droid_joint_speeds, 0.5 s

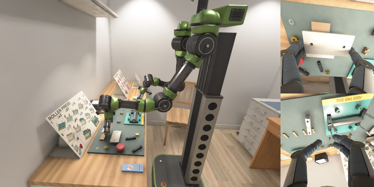R joints -31 -11 123 -40 -107 -63, 428 -108 993, 40 14 -91, -1 99 15, 28, tips 0 -23 145, 12 22 146, -12 22 146. L joints 8 23 74 40 -100 88, 602 227 938, 1 0 -100, 0 -100 0, 111, tips 0 65 146, 12 -63 147, -12 -63 147. Torso joints 750. Base. Camera 378 1008 1510, 2 -93 -37, -100 -4 3

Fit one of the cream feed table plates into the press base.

[0.55, -0.19, 0.10, 0.83, -0.03, 1.35, 0.78, 0.000, 0.000, 0.000, 0.000, 0.000, 0.000, 0.000, 0.000, 0.000, -0.30, -0.33, 0.72, 0.05, -0.11, 0.50, 0.24, 0.000, 0.000, 0.000, 0.000, 0.000, 0.000, 0.000, 0.000, 0.000, 0.000, 0.000, 0.000, 0.000]
